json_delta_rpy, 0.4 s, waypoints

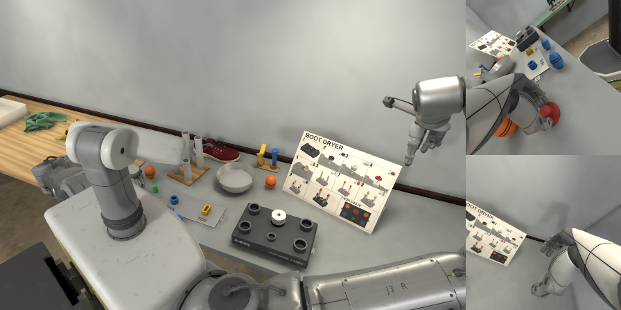R 721 -290 519, 0 0 -100, 100 -8 0, 69, tips 12 8 134, 26 93 135, 7 94 135, -11 43 71. L 357 684 25, 0 0 -100, -42 91 0, 30, tips 15 -28 134, 25 -75 135, 7 -75 135, -11 -43 71. Base. Camera -64 -377 993, 58 55 -60, 69 -73 -1

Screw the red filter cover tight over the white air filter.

{"right": {"position": {"x": -0.3, "y": -0.2, "z": 0.1}, "thumb": {"thumb_x": 0.3, "thumb_y": 0.0, "thumb_z": 0.0}, "index": {"index_x": 0.0, "index_y": 0.2, "index_z": 0.0}, "middle": {"middle_x": -0.1, "middle_y": -0.3, "middle_z": 0.0}, "ring": {"ring_x": 0.0, "ring_y": -0.2, "ring_z": -0.2}}, "left": {"position": {"x": -0.8, "y": 0.0, "z": -1.4}, "rotation": {"roll": 0.2, "pitch": -0.1, "yaw": 0.0}, "grip": 0.23, "thumb": {"thumb_x": 0.6, "thumb_y": -4.3, "thumb_z": 0.6}, "index": {"index_x": -0.2, "index_y": 4.1, "index_z": 0.8}, "middle": {"middle_x": 0.0, "middle_y": 5.0, "middle_z": 0.8}, "ring": {"ring_x": -0.2, "ring_y": 0.0, "ring_z": 0.3}}}
